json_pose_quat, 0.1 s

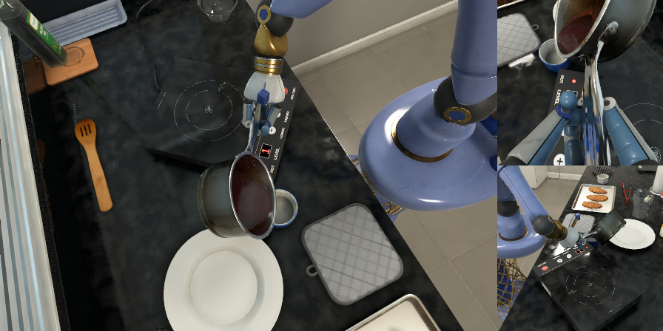R 477 -136 1029, 41 55 -72, 55 -79 -29, 32, tips 0 32 104, -13 -6 124, 14 -22 108. Camera 589 126 1596, -10 -35 -93, -91 42 -6
{"arm": {"position": [0.477, -0.136, 1.029], "rotation": [0.233, -0.900, -0.229, -0.289], "gripper": 0.032, "thumb": [0.000, 0.032, 0.104], "index": [-0.013, -0.006, 0.124], "middle": [0.014, -0.022, 0.108]}}

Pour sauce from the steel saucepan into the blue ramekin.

{"arm": {"position": [0.476, -0.135, 1.031], "rotation": [0.230, -0.888, -0.235, -0.320], "gripper": 0.017, "thumb": [0.000, 0.009, 0.131], "index": [0.014, 0.019, 0.028], "middle": [-0.020, -0.004, 0.025]}}
